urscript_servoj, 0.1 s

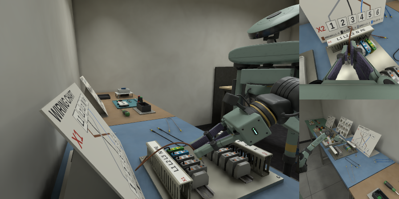R joints -58 74 56 101 89 72 13, 837 0 106, 55 -61 -57, -75 -67 0, 6. Torso joints 556. Base. Camera 1168 170 307, -67 -72 -19, -73 69 -2
servoj([-1.0200, 1.2916, 0.9754, 1.7541, 1.5592, 1.2530, 0.2245])
rq_move(242)
set_torso([0.556])
set_base([0.000, 0.000, 0.0000])

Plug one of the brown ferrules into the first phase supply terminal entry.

servoj([-1.0235, 1.2806, 0.9842, 1.7647, 1.5679, 1.2471, 0.2223])
rq_move(254)
